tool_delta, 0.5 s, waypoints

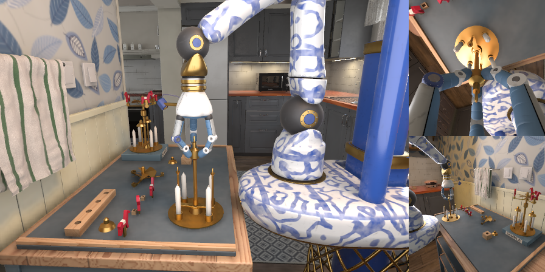R -26 187 580, -1 100 0, 82 0 58, 18, tips 0 -17 145, 14 8 145, -14 9 145. Camera 1191, 0 25 97, 100 1 0

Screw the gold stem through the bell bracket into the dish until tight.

R500500499501500514485t500510495i484493491m515489490
